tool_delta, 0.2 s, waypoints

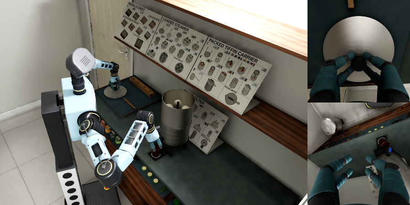R 55 983 878, 28 96 10, -33 0 94, 30, tips 19 -23 131, 19 23 131, -19 23 131, -19 -23 131. L -287 1261 1778, 0 100 0, -82 0 -57, 17, tips 19 16 131, 19 -17 131, -19 -18 131, -19 18 131. Base. Camera 1317, 3 62 78, 100 -5 0

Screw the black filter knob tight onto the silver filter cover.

R500500500500500499499t499499500i500501500m500500500r500500500 L500500500500500500487t500492497i500511496m500511496r500489496 B500499500
